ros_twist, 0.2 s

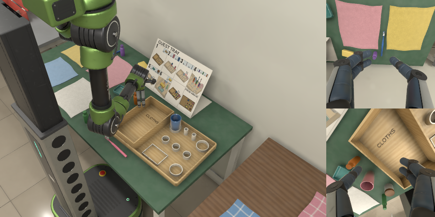R 386 -39 153, 0 -1 -100, -60 -80 1, 85, tips 0 -52 145, 12 51 147, -12 50 147. L 571 526 282, 0 0 -100, 5 100 0, 40, tips 0 29 146, 12 -28 146, -12 -28 146. Base. Camera -362 -972 1312, 49 49 -72, 72 -70 0

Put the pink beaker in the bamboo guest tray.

right_twist: {linear: {x: -0.074, y: 0.174, z: -0.024}, angular: {x: -0.01, y: 0.00, z: 0.61}}
right_gripper: {position: 0.085}
right_thumb: {thumb_x: 0.000, thumb_y: 0.000, thumb_z: 0.000}
right_index: {index_x: 0.000, index_y: 0.000, index_z: 0.000}
right_middle: {middle_x: 0.000, middle_y: 0.000, middle_z: 0.000}
left_twist: {linear: {x: 0.000, y: 0.000, z: 0.000}, angular: {x: 0.00, y: 0.00, z: 0.00}}
left_gripper: {position: 0.040}
left_thumb: {thumb_x: 0.000, thumb_y: 0.000, thumb_z: 0.000}
left_index: {index_x: 0.000, index_y: 0.000, index_z: 0.000}
left_middle: {middle_x: 0.000, middle_y: 0.000, middle_z: 0.000}
cmd_vel: {linear: {x: 0.000, y: 0.000}, angular: {z: 0.00}}
